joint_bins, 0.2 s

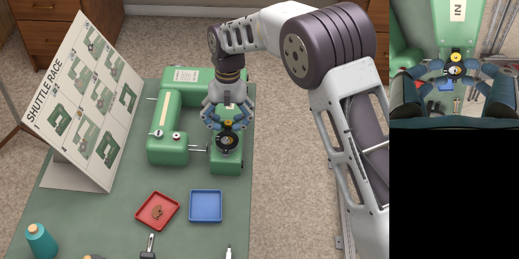R joints 60 44 84 4 58 114, 605 -521 110, 0 13 -99, -100 -6 0, 33, tips 18 -24 131, 18 25 131, -18 21 131, -18 -21 131. Torso joints 410. Base. Camera 550 275 999, 11 -65 -75, -99 -12 -4

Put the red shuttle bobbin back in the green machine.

119 128 126 121 128 107 61 128 128 128 128 127 128 128 128 128 128 128 128 128 128 128 128
